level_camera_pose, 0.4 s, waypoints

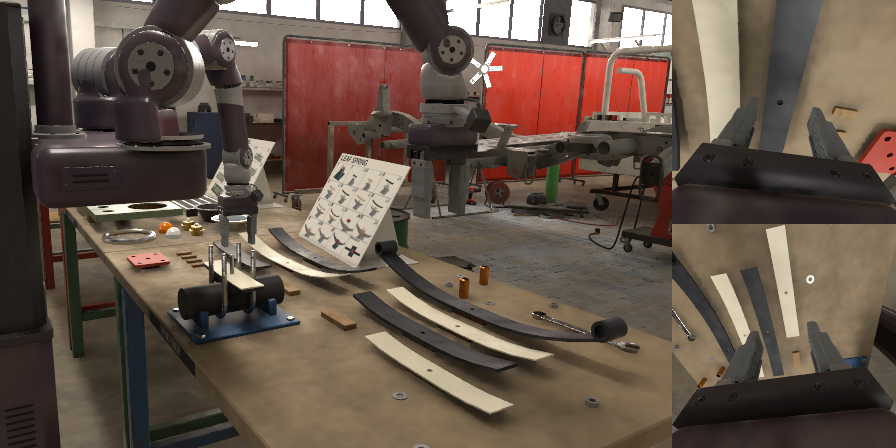R 158 150 862, 1 100 1, -85 1 -53, 58. L -253 365 1520, 0 100 -1, -85 -1 -52, 64. Base. Camera 425, 0 20 98, 100 -2 0
R539537465501600501415501447058 L437591630500600499415499448064 B500500500

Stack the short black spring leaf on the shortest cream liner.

L438597631500600499414499449057
